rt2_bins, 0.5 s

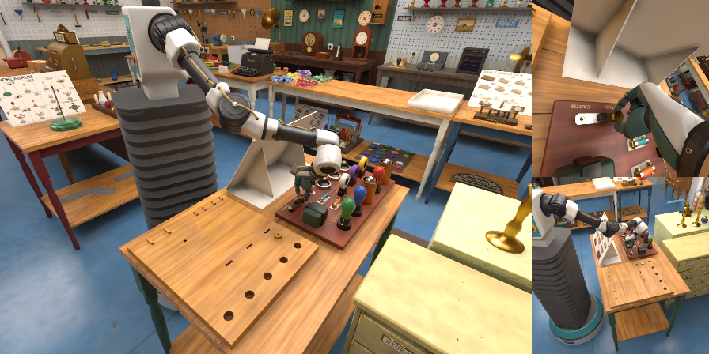R 310 -544 28, 0 0 -100, 15 99 0, 8, tips 8 31 124, 20 62 125, 7 45 70, -10 42 62, -22 41 56. Base. Camera -219 -1184 597, 43 74 -51, 87 -50 1

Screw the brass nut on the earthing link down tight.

0 128 128 128 128 128 128 220 128 115 131 125 141 131 128 128 128 128 128 128 128 128 128 128 128 128
